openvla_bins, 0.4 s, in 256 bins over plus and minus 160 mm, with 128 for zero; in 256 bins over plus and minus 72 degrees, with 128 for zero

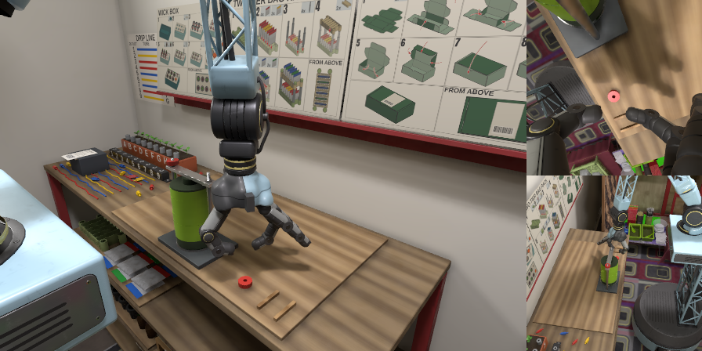R -41 153 685, 1 93 38, 95 -13 29, 35, tips 0 -31 158, 30 124 157, 0 28 160, -30 124 157. Base. Camera 1275, -2 -93 -38

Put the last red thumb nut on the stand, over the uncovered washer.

129 169 138 128 121 125 59 128 128 128 128 128 128 128 128 128 128 128 128 128 128 128
